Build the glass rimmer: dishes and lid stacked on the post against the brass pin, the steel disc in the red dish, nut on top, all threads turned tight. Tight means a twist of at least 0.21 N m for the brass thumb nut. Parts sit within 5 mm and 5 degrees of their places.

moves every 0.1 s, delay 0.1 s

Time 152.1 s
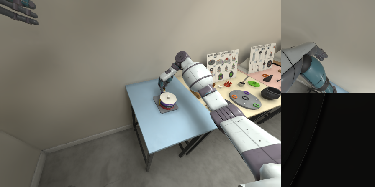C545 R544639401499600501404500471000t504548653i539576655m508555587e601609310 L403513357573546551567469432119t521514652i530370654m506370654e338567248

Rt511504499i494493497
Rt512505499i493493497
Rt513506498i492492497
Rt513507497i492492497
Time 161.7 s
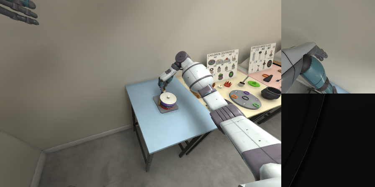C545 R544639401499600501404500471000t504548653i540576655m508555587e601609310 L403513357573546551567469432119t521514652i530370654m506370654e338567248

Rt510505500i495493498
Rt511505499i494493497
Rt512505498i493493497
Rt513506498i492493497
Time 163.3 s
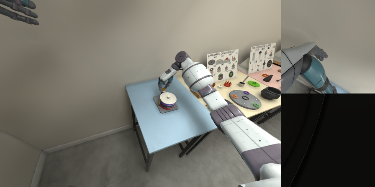C545 R544639401499600501404500471012t507537654i537584655m508555587e601609310 L403513357573546551567469433119t521514652i530370654m506370654e338567248

Rt505511499i497490498
Rt510512499i494489498
Rt510506500i494492498
Rt510505500
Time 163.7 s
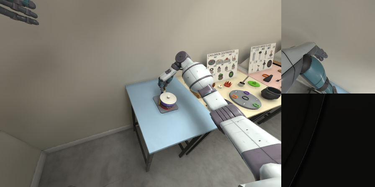C545 R544639401499600501404500471000t505548653i540575655m508555587e601609310 L403513357573546551567469432119t521514652i530370654m506370654e338567248

Rt510505499i494493497
Rt512505499i494493498
Rt513506498i493493497
Rt514507498i493493497
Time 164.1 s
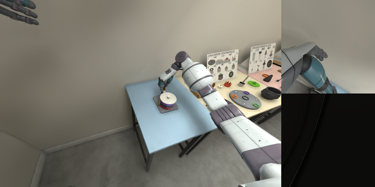C545 R544639401499600501404500471001t507545653i536578655m508555587e601609310 L403513357573546551567469432119t521514652i530370654m506370654e338567248

Rt514508497i492492497
Rt514509497i493491497
Rt513510497i495490497
Rt508498500i496502500
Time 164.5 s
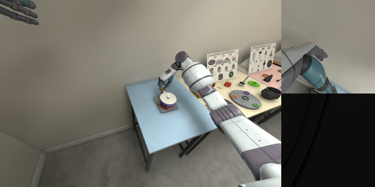C545 R543639401499600500404499471008t514540653i527582655m508555587e601609310 L403513357573546551567469433119t521514652i530370654m506370654e338567248

Rt506496500i498505500
Rt505495500i499506500
Rt498497500i504503500
R500501500t489501500i511499500
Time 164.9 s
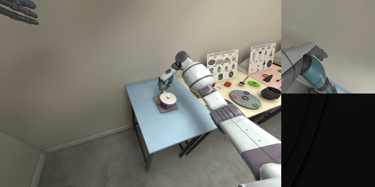C545 R544639401499600501404500471015t520536653i523586655m508555587e601609310 L403513357573546551567469432119t521514652i530370654m506370654e338567248

Rt484506500i516494500
Rt484510500i514491500
Rt492510500i507491500
Rt502511500i499490499
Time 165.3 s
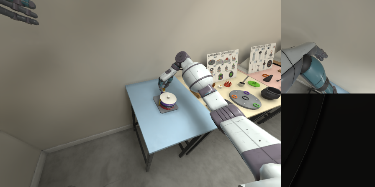C545 R544639401499600501404500471006t502541653i541580655m508555587e601609310 L403513357573546551567469433119t521514652i530370654m506370654e338567248

Rt509512499i495489497
Rt510512499i494488497
Rt510507500i495492498
Rt510505499i494492497
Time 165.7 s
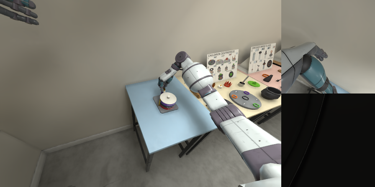C545 R544639401499600501404500471000t505547653i539576655m508555587e601609310 L403513357573546551567469432119t521514652i530370654m506370654e338567248

Rt511505499i493493497
Rt513505498i493493497
Rt514505498i492493497
Rt516506498i493492497
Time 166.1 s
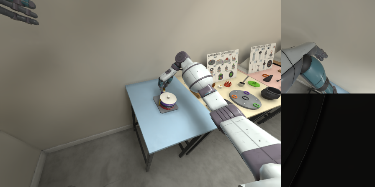C545 R544639401499600500404499471001t506546653i535579655m508555587e601609310 L403513357573546551567469432119t521514652i530370654m506370654e338567248

Rt515507498i493491497
Rt514509497i495490497
hold
Rt509506498i498494498
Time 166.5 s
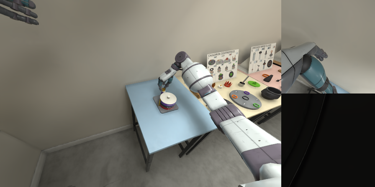C545 R543640401499600500404499470007t513540652i525581655m508555587e601609310 L403513357573546551567469433119t521514652i530370654m506370654e338567248

Rt508498500i499502500
Rt507494501i499506500
hold
hold
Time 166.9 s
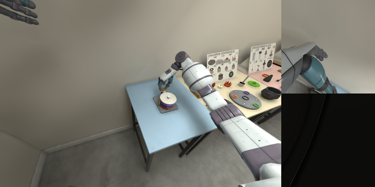C545 R544639401499600501404499471013t520537653i523585655m508555587e601609310 L403513357573546551567469432119t521514652i530370654m506370654e338567248

hold
Ri500501500
Ri500499500
Rt500498500m500500503
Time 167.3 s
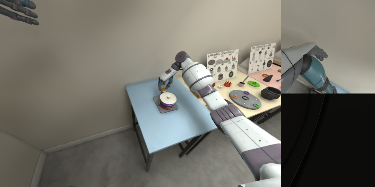C545 R544639401499600501404500471017t521534653i523588655m508555587e601609310 L403513357573546551567469433119t521514652i530370654m506370654e338567248

Rt500497500i499498500
Rm500500503
R500496500m500500503
R500490500i500499500
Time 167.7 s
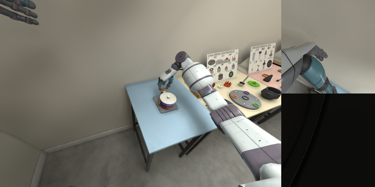C545 R544639401499600501404500471019t521531653i522586655m508555590e601609310 L403513357573546551567469432119t521514652i530370654m506370654e338567248

R500485500m500500502
R500484500
R500487500
hold
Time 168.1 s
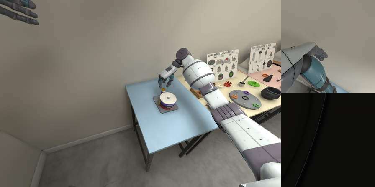C545 R544633401499600501404500471019t521531653i522586655m508555592e601607311 L403513357573546551567469432119t521514652i530370654m506370654e338567248

hold
hold
Rt501498500i500502500m500500501
Rt500489502i500511502m499501511
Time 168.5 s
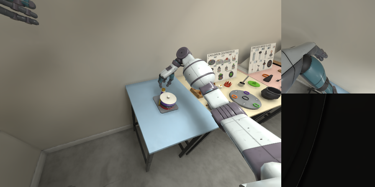C545 R544632401499600501404500471019t521531653i522586655m508555593e601607312 L403513357573546551567469433119t521514652i530370654m506370654e338567248

Rt501478502i502525502m498515540
Rt500466500i506533500m498549556
Rt501467497i510526498m500565545
Ri507517497m502550518
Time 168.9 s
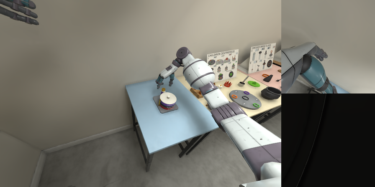C545 R544632401499600501404500471079t521502655i527617656m506586646e601607312 L403513357573546551567469432119t521514652i530370654m506370654e338567248

Rt500490497i505508498m503524502
Ri502505499m502514500
hold
Rt500499500m500506500
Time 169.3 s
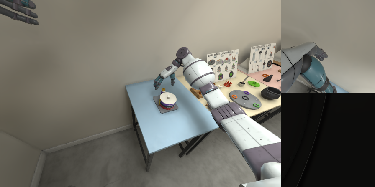C545 R544632401499600501404500471119t522487652i533630654m509627655e601607312 L403513357573546551567469432119t521514652i530370654m506370654e338567248

Rt500502501i500498501m500501500
R500499500t500511502i500493501m500496500
Rt500514502i500490501m500493500
Rt500514501i500490500m500490500
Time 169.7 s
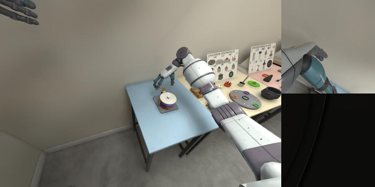C545 R544632401499600501404500471111t522493653i533623656m509627655e601607312 L403513357573546551567469433119t521514652i530370654m506370654e338567248

R500501500t500510500m500490500
Rt500509500i501494499m500489500
R499501500t500509500i501493500m500489500
Rt500510500i500491500m500489500
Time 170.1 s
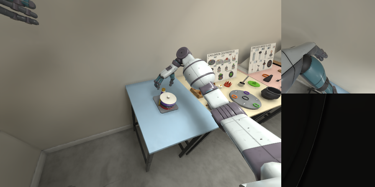C545 R544632401499600501404500471085t522508654i534613655m509614655e601607312 L403513357573546551567469433119t521514652i530370654m506370654e338567248

Rt500509500i500490500m500490500
Rt500508500i500490500m500490500
Rt500508500i500490500m500490500
R500501500t500508500i500490500m500489500
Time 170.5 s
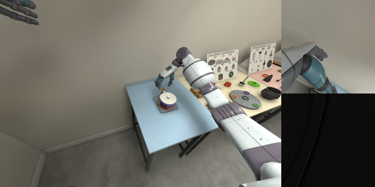C545 R543632401499600501404500471058t522520654i534599655m509599655e601607312 L403513357573546551567469432119t521514652i530370654m506370654e338567248

Rt500508500i500489500m500489500
Rt500503500i500494500m500494500
Rt500503500i500494500m500495500
Rt500501499i500498499m500498499
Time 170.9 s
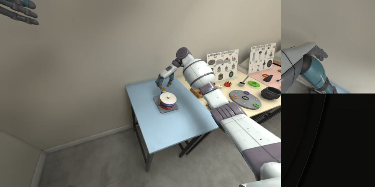C545 R543633401499600501404500471042t522526654i534589655m509588655e601607312 L403513357573546551567469432119t521514652i530370654m506370654e338567248

Rt500505499i500496499m500496499
R500501500t500502500i500499500m500499500
Rt500501500
Rt500505499i500497500m500498499
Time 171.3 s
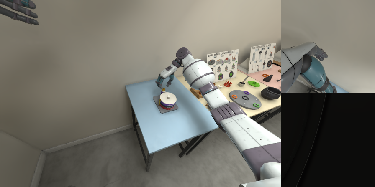C545 R543633401499600501404500471036t522530653i534586654m509586654e601607312 L403513357573546551567469432119t521514652i530370654m506370654e338567248

Rt499500500i499500500m500501500
Ri500501500m500501500
hold
Rt500499500
hold
R500503500
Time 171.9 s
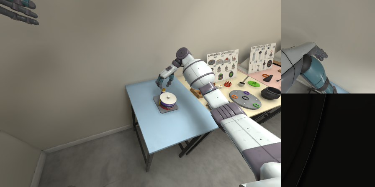C545 R543633401499600501404500471036t521530653i534586655m509586654e601607312 L403513357573546551567469432119t521514652i530370654m506370654e338567248

R500506500
R500509500
R500511500
R500511500
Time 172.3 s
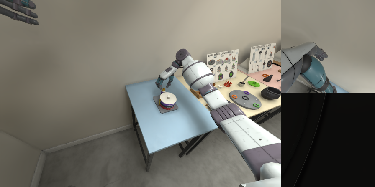C545 R543637401499600501404500471036t521530653i534586655m509586654e601608311 L403513357573546551567469433119t521514652i530370654m506370654e338567248

R500509500
R500505500
hold
hold
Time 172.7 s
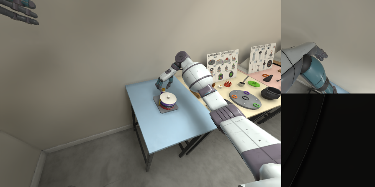C545 R543639401499600501404500471036t521530653i534586655m509586654e601609310 L403513357573546551567469432119t521514652i530370654m506370654e338567248

hold
R500501500t500504500i500496500m500497500
R500502500t500505500i500495500m500496500
Ri500495500m500495500
Rt500504500i500495500m500495500
Rt500504500i500499500m500495500
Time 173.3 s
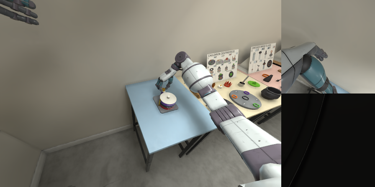C545 R543640401499600501404500471027t521534653i534582655m509582654e601609310 L403513357573546551567469433119t521514652i530370654m506370654e338567248

Rm500495500
Rt500499500m500495500
Rt500505499i499496499m500498499
Rt502516496i499490498m500494497
Rt502524493i498487497m499491496
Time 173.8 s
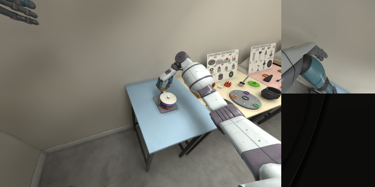C545 R543639401499600501404500471023t521536653i534581655m509577655e601609310 L403513357573546551567469432119t521514652i530370654m506370654e338567248

Rt502521494i499489497
R500500500500501500500t502521493i498488496m499491496
R500500500500507500500
R500499499500514500500m500492497
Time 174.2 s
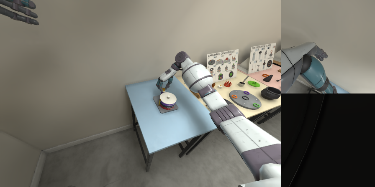C545 R543640401499600501404500472019t521538653i534580655m508576654e601609310 L403513357573546551567469432119t521514652i530370654m506370654e338567248

R500499499500518500500
R500499500501519500500
R500499500501519500500t507524492i498487496m500490496
R500499499501518500500t508526491i497485495m500489495
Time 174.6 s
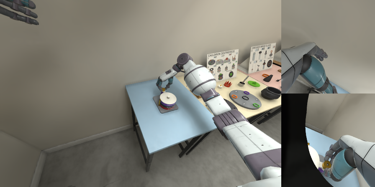C545 R543640401500600500400500496018t517539652i534579654m509576654e605613305 L403513357573546551567469432119t521514652i530370654m506370654e338567248

R500499500501518500500t510529490i497485495m499487494
R500499500500518501500t511529490
R500499499500514501500t512529490
R500499499501509500500
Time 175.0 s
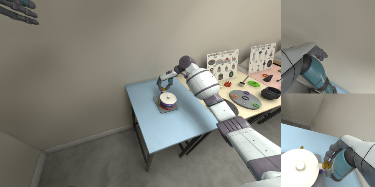C545 R544640401500600500403500522017t515539652i534578654m508575653e608617299 L403513357573546551567469432119t521514652i530370654m506370654e338567248

R499499499501507500500
R499499499500506500500t514529490i497485495m500489495
R499499499500506500500
R499499499500507499500
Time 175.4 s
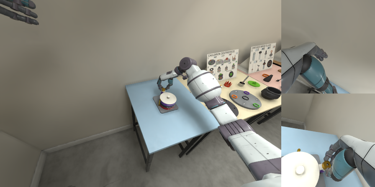C545 R544640401499600501406499533016t515540652i535578654m508574653e609619296 L403513357573546551567469432119t521514652i530370654m506370654e338567248

R499499499500507499500t516529489i496484495
R499499499500507500500
R499499498500507500500
R499499498500507500500t517529489
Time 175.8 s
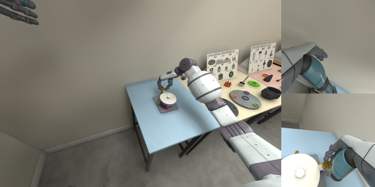C545 R544640401500600501410499543016t515540652i535578655m509574653e610621294 L403513357573546551567469432119t521514652i530370654m506370654e338567248

R498499499500507500500
R498499499500506500500
Rt518529489i496483494
R499499499500498500500
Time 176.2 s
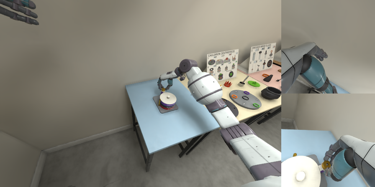C545 R544640401499600501413499550016t516540652i535578655m509574653e610621293 L403513357573546551567469432119t521514652i530370654m506370654e338567248

hold
R499500499
Rt518529489i495482494
hold
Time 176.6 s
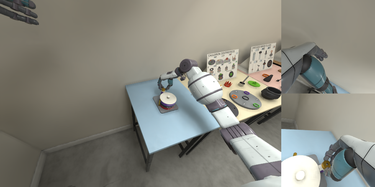C545 R544640401499600501412499548016t517540652i535579655m509573653e610621293 L403513357573546551567469433119t521514652i530370654m506370654e338567248

R499499499t510515496i498490497m500495498
Rt499500500i501499500m500501500
Rt499500500i501500500
R499499499t500500499i500501500m500501500
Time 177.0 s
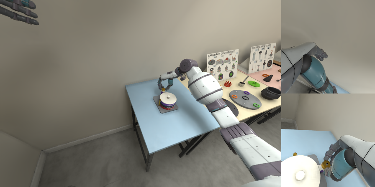C545 R544639401499600501412499548018t517539653i535580655m509574653e610621293 L403513357573546551567469433119t521514652i530370654m506370654e338567248

R499499499t501500500m500501500
Rt501499500i500501500m500501500
R499499499t502495500i500505500m500505500
Rt504491500i499508499m500511500
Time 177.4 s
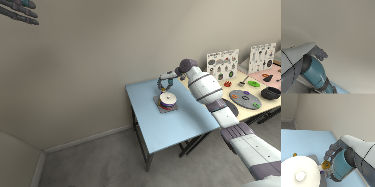C545 R544639401499600501413499548022t516536653i536582655m509576653e610621293 L403513357573546551567469433119t521514652i530370654m506370654e338567248

R500496500t505489500i498509499m500516500
R500490500i499507500m500511501
R500481499i499503500
R500473496t500499501
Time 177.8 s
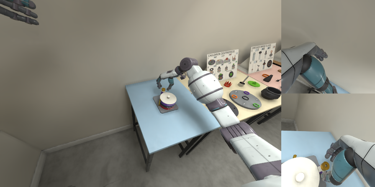C545 R544636401499600501413499548046t521525653i534592655m509591654e611620294 L403513357573546551567469432119t521514652i530370654m506370654e338567248

R500468489
R501466479
R501465472
R501465469
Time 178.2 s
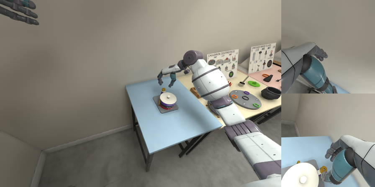C545 R544622394500600501413499548046t521525654i534591654m509592654e614617295 L403513357573546551567469432119t521514652i530370654m506370654e338567248

R501467470
R501470473
R500476478
R500483485
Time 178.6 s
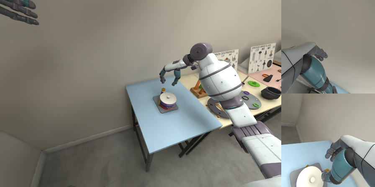C545 R545607381500600502413499549046t521525654i534591654m509592654e621614292 L403513357573546551567469432119t521514652i530370654m506370654e338567248

R500490491
hold
R501499500
hold
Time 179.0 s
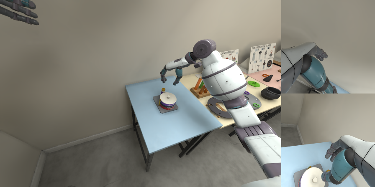C545 R545605379499600501412499548046t521525654i534591654m509592654e622613292 L403513357573546551567469432119t521514652i530370654m506370654e338567248

hold
hold
hold
hold
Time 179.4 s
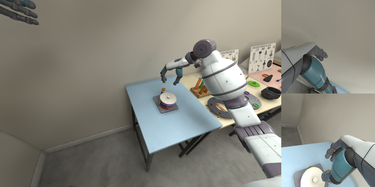C545 R545604379499600501412499548046t521525654i534591654m509592654e622613292 L403513357573546551567469433119t521514652i530370654m506370654e338567248

hold
hold
hold
hold
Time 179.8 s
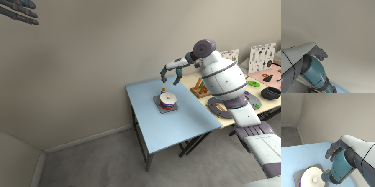C545 R545604379499600501412499548046t521525654i534591654m509592654e622613292 L403513357573546551567469432119t521514652i530370654m506370654e338567248

done
